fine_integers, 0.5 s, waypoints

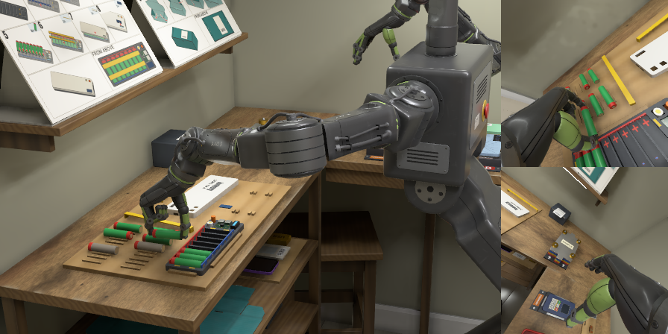R 267 -380 266, 0 0 -100, 100 0 0, 96, tips 15 -12 123, 21 106 124, 4 106 125, -13 107 122, -28 104 102. L 483 382 56, -4 0 -100, -99 -9 4, 40, tips 15 -9 124, 15 -84 125, 7 -44 64, -10 -41 57, -21 -40 52. Base. Camera -307 1585 721, 41 -84 -35, -90 -43 -3
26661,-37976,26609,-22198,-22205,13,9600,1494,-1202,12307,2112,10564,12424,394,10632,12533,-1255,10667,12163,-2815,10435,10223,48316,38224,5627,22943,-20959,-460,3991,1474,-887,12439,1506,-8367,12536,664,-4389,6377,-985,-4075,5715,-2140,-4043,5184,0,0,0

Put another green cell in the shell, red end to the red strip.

26602,-37988,26707,-22203,-22204,8,9600,1492,-1200,12307,2112,10562,12425,393,10631,12533,-1256,10666,12164,-2816,10434,10224,41082,36991,5663,22729,-20757,-811,2535,1605,-2187,12339,1604,-6982,12440,664,-4489,6244,-1001,-4278,5591,-2146,-4151,5062,-1,-5,0
